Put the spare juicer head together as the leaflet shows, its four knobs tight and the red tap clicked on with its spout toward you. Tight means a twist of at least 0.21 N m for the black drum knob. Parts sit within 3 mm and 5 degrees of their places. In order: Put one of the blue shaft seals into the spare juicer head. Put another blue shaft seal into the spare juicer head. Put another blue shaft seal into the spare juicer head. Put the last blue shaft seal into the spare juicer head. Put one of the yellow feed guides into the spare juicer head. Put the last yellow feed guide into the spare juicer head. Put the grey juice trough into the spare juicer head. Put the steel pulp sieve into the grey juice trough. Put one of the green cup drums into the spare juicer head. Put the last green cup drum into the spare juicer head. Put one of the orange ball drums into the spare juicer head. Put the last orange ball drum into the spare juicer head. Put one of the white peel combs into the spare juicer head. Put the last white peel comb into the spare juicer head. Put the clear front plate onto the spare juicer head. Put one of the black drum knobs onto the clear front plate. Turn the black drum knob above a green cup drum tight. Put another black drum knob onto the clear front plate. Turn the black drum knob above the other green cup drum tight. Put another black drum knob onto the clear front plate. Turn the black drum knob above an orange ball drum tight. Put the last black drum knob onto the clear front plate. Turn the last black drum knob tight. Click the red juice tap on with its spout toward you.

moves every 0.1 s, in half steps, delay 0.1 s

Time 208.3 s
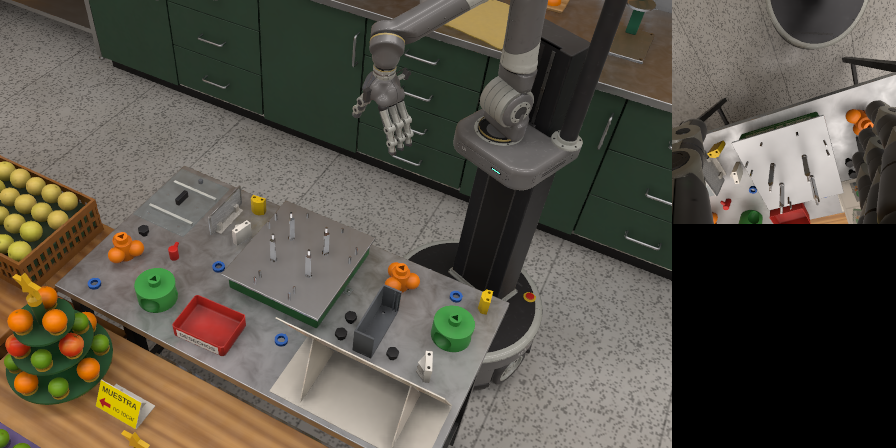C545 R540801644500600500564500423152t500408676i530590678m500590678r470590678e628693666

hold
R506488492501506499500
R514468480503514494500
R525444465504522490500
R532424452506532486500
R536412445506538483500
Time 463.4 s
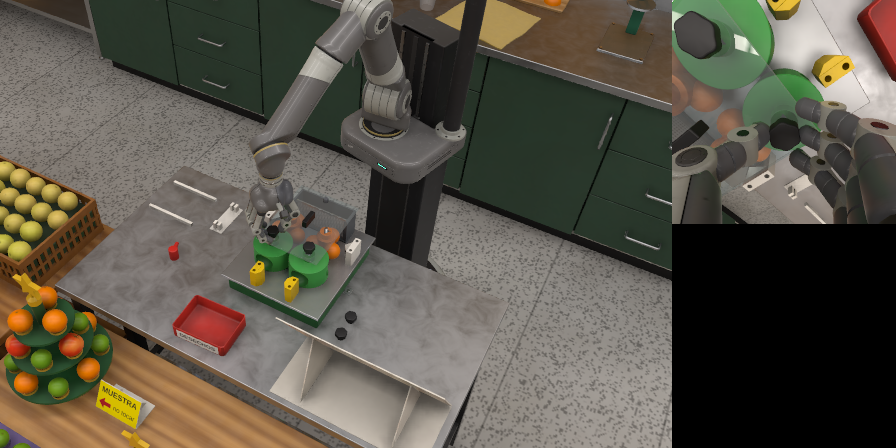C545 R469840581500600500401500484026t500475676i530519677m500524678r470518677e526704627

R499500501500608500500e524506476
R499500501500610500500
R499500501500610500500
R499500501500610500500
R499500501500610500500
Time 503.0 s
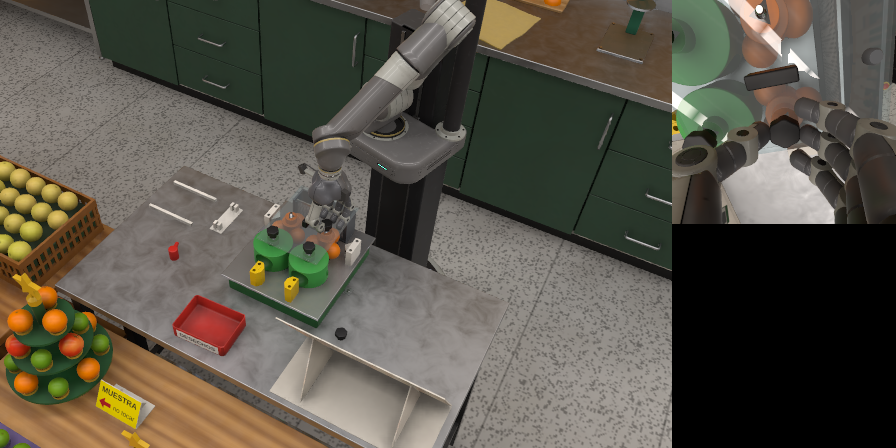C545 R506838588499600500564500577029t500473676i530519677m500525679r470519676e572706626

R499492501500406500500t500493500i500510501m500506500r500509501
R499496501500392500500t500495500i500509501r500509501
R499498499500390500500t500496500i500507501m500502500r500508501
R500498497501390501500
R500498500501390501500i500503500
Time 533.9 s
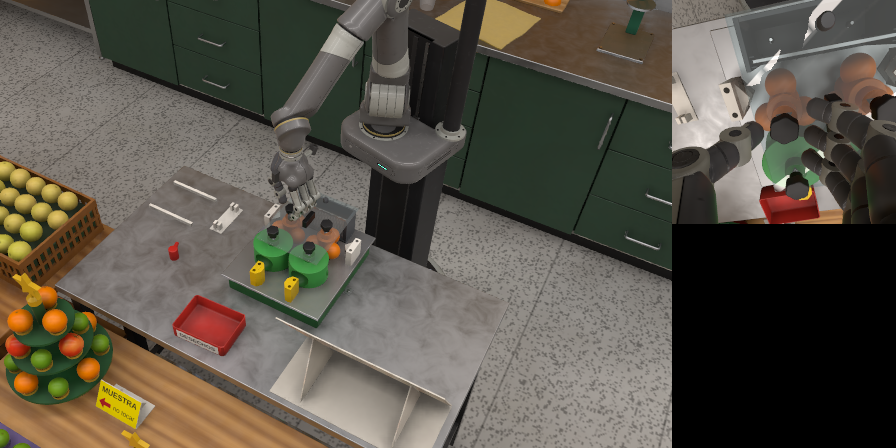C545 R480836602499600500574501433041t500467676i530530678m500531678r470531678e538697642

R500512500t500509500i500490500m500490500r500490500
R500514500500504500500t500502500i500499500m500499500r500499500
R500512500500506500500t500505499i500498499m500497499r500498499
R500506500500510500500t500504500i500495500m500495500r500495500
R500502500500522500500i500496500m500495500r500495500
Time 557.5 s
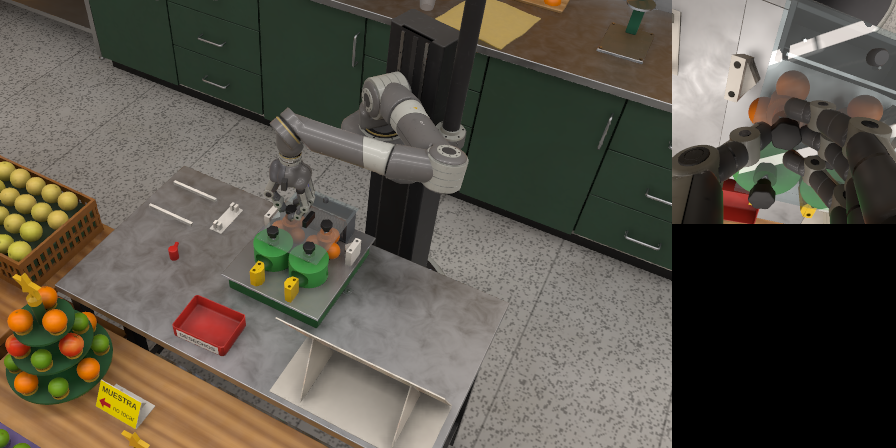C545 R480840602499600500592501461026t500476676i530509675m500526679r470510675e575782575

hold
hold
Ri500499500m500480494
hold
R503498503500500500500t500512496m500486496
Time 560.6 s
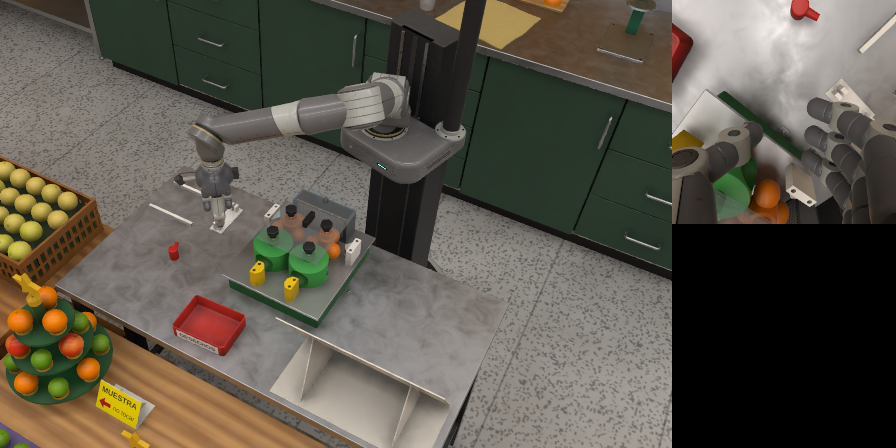C545 R426845599500600501465499594042t500466676i530531678m500532678r470532678e516741589

R431530495499420501500
R431528495499420501500
R432530493500420500500e430522526
R434532495500420500500
R435544496499422501500
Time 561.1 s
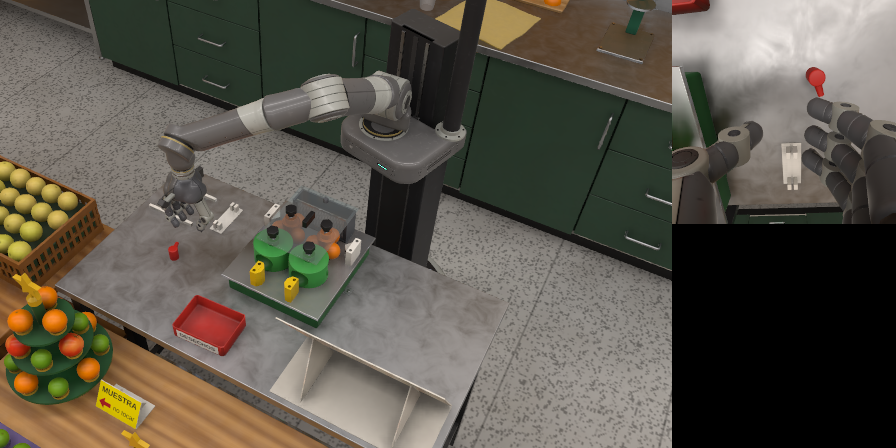C545 R407853597501600501409500542042t500466676i530531678m500532678r470532678e496745598

R439556497499428501500
R456564498499448501500
R477568497499470501500
R493556498
R500540500499498501500
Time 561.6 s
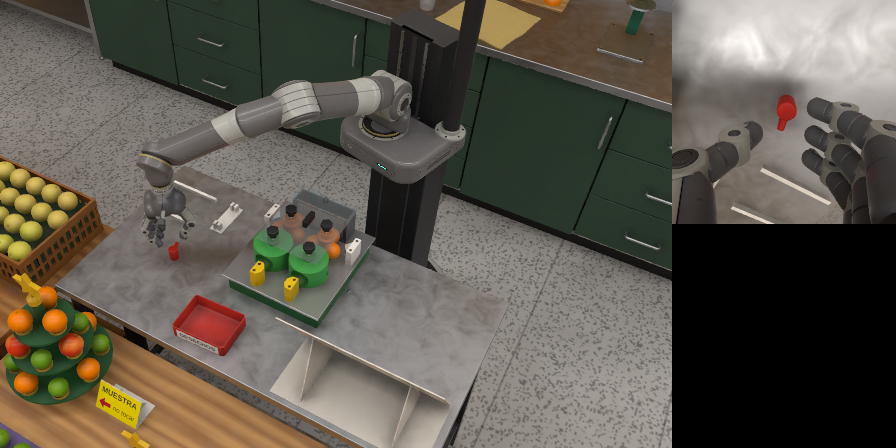C545 R395868596500600500400500494042t500466676i530531678m500532678r470532678e483755603

R500522500
R501508499
hold
hold
hold
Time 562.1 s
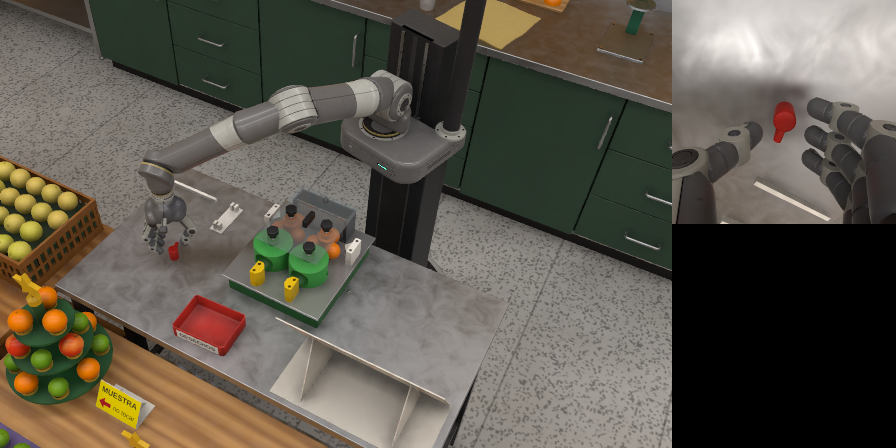C545 R395872596500600500400500494042t500466676i530531678m500532678r470532678e482757603

R500520500501500499500
R499538499e494532491
R499538499
R500526497
R501512501
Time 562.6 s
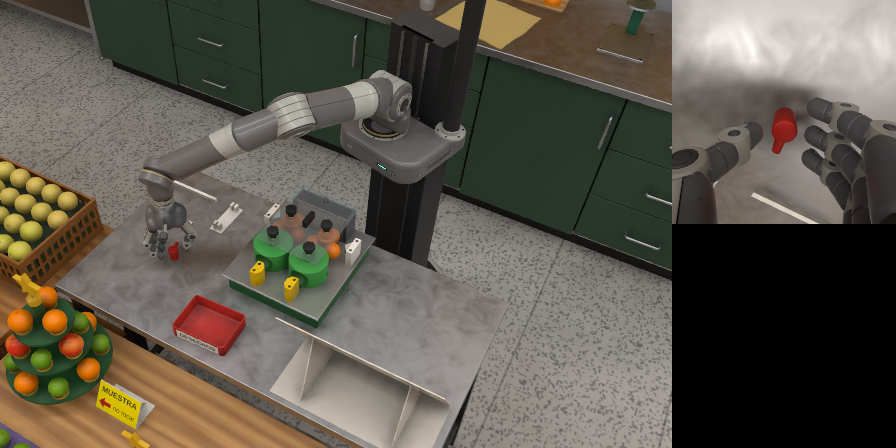C545 R394878596501600501400501494042t500466676i530531678m500532678r470532678e481762602

hold
R500500500
hold
Rt500504500i500496500m500496500r500496500
R500502500t500512500i500488500m500488500r500488500
Ri500488500r500488500
Rt500512500i500488500m500488500r500488500
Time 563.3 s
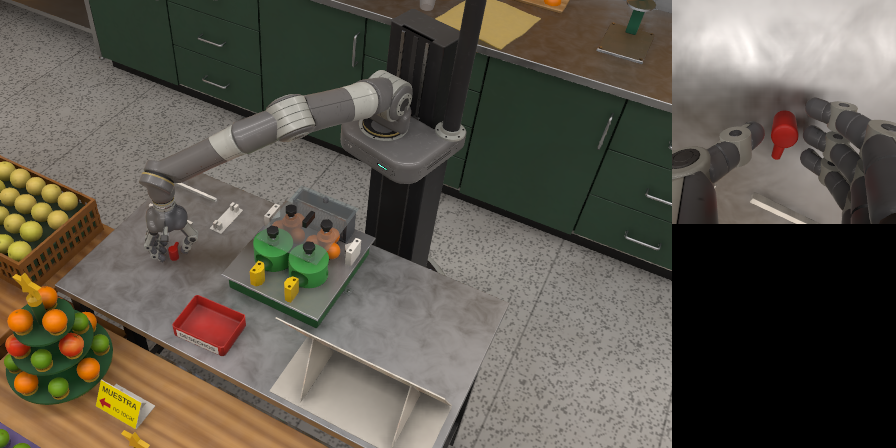C545 R395880596500600500400500494031t500472676i530525678m500526678r470526678e481763601

Rt500501500i500499500m500499500r500499500
Rt500505498i500499499m500497498r500500499
Rt500509496i500498498m500494497r500499498
R500496500t500512495i500496498m500493497r500496498
R503474500t500512495i500495498m500490497r500494498
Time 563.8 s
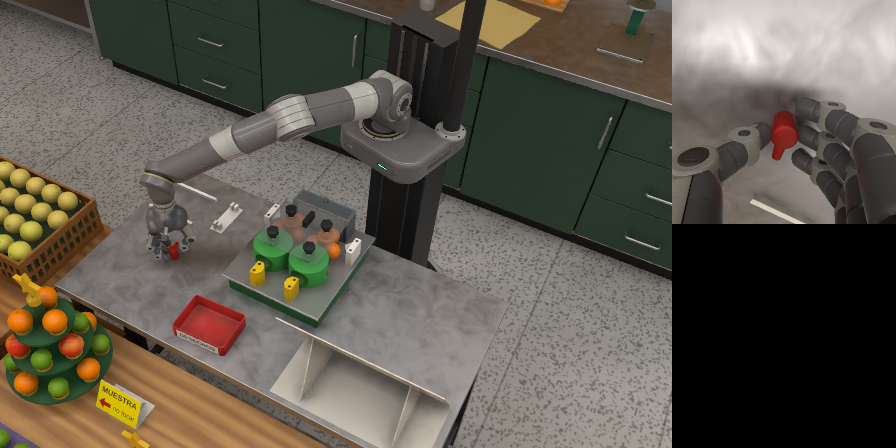C545 R395880596500600500400500494023t500478675i530518677m500523678r470519677e481762602

R508448500t500510497m500489497r500496499
R530424499501504501500t500508498m500487497
R554414498501506501500
R581424497501508501500i500499500m500486496r500499500
R599440499501510501500t500508497i500498500e592420486
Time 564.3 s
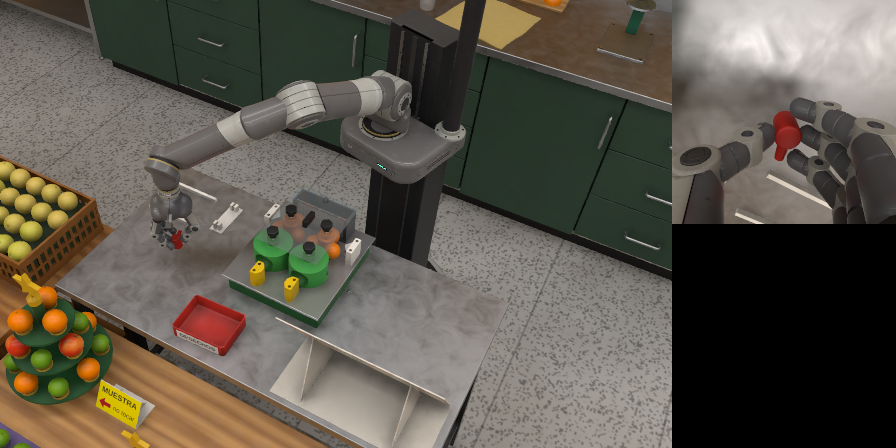C545 R403862596499600500400499497022t500480675i530514676m500525679r470515676e494744600

R606448498501510501500e598428489
R608448496501512501500e598432498
R606448498501512501500e597434506
R608450499503510500500t500509497m500485495r500499500e599440513
R609450498501510499500e599444522
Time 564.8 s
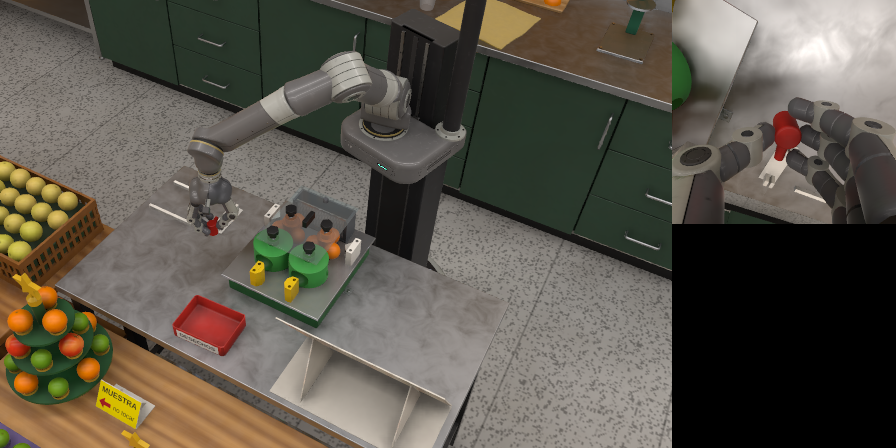C545 R432848595495600500400495507022t500480675i530512676m500525679r470514676e522724600

R608450496501512499500
R605450499503512500500
R602452499503510500500e576436574
R600454498503510500500e550426604
R596454499503510500500e535432617
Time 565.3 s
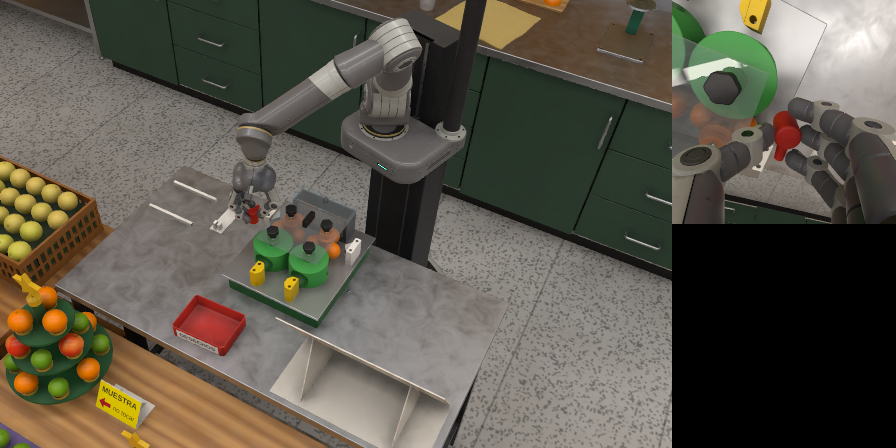C545 R461834593494600501402494517022t500480675i530512676m500525679r470513676e545707618

R589458497503510500500e519444618
R584462497503508500500e501454616
R559482498503506500500e494474575
R530508499
R511518497501502499500
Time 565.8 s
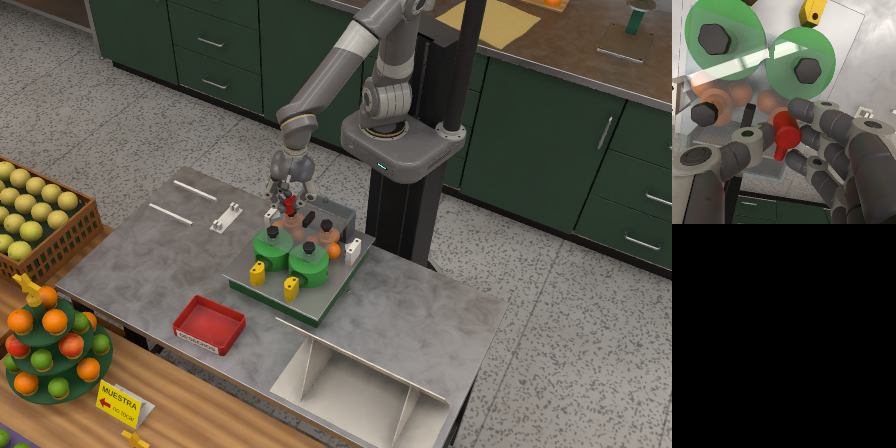C545 R482826593493600502403492524022t500480675i530512676m500525679r470513676e547697641

hold
hold
hold
hold
B494500500
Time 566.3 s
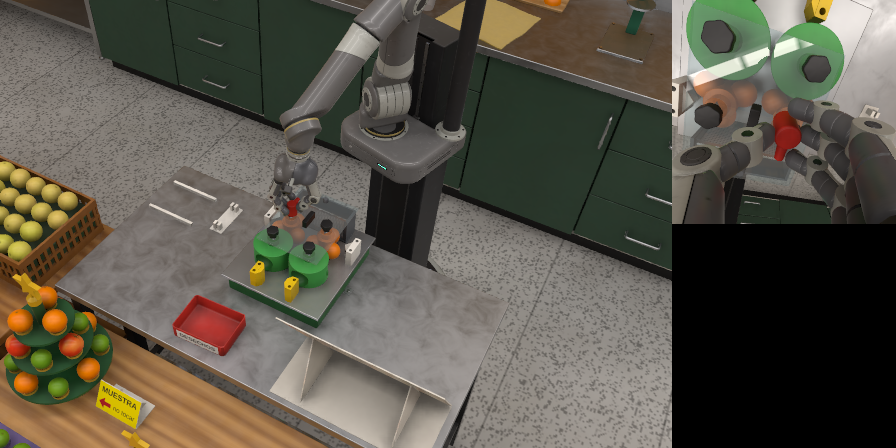C545 R483828593493600503403493525022t500480675i530512676m500525679r470513676e547697640

B481500500
B466500500
Rt500508498m500484495 B455500500
B450500500
B451500500
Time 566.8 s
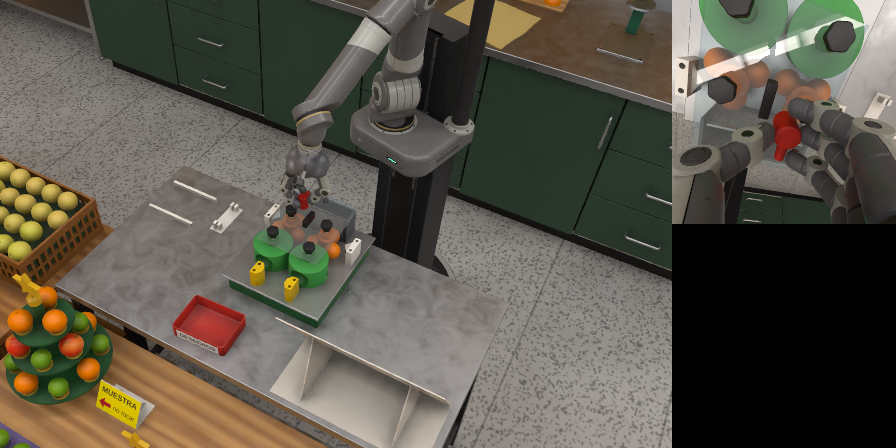C545 R494828605493600503403493525022t500480675i530512676m500525679r470513676e560697654

B457500500
B469500499
B485500500
hold
hold
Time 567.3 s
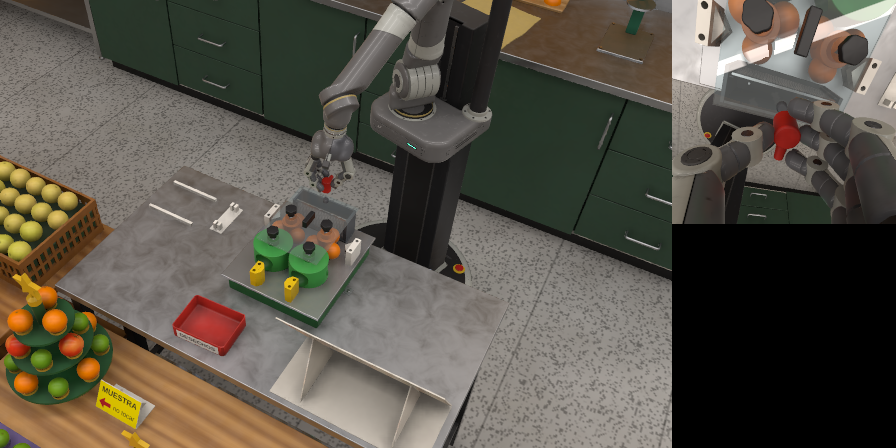C545 R506827617493600503403492525022t500479675i530512676m500524679r470513676e570697664

hold
hold
R500512500
R500524500
R499522501499500501500
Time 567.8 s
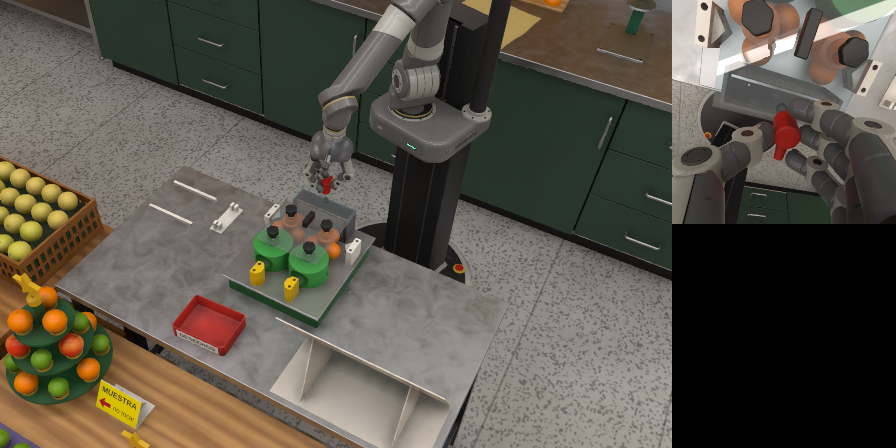C545 R505830617493600503403493525022t500479675i530512676m500524679r470513676e570698661

R501514501
R500508503
hold
hold
Rt500509497i500499500m500483494r500499500
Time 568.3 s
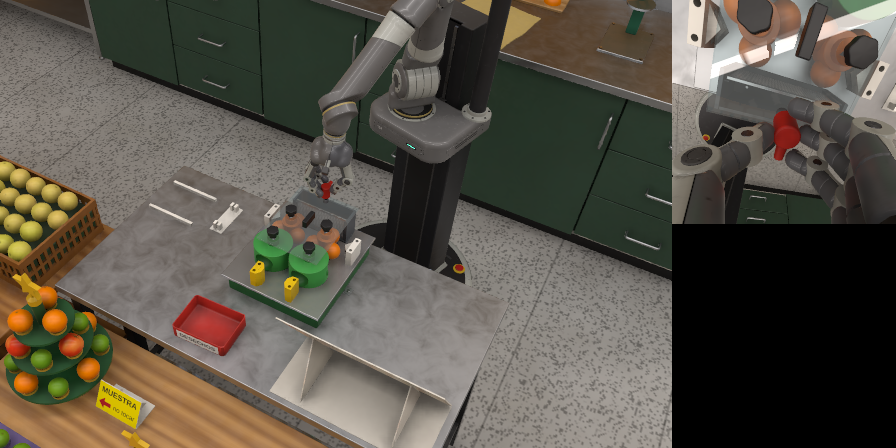C545 R505832617493600502403492525022t500479675i530512676m500524679r470513676e570698660

hold
hold
R501502499t500516494i500496499m500480493r500496499
R501506499500502500500t500521492i500494498m500478492r500494498
R500508497499504499500t500521491i500494498m500477491r500494498
R500508497499504499500t500521491i500495498m500475490r500494498
